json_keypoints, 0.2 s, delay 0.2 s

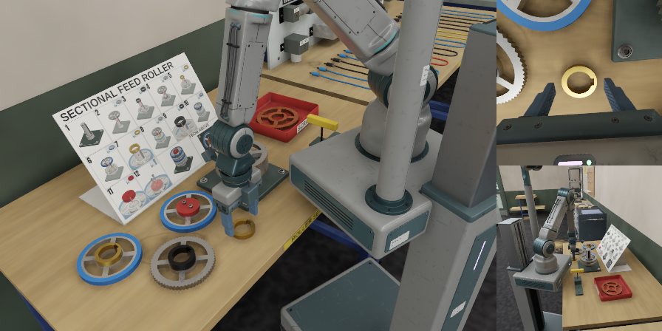R 134 372 34, 0 -1 -100, 33 -94 1, 74. Base. Camera -475 663 682, 71 -37 -59, -51 -86 -7
{"arm": {"points": [134.5, 373.4, 154.4, 118.6, 416.8, 34.0, 150.1, 327.9, 34.7]}, "base": [0.0, 0.0, 0.000]}

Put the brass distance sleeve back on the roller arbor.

{"arm": {"points": [135.2, 373.5, 138.1, 119.4, 417.0, 17.8, 150.6, 328.0, 18.5]}}
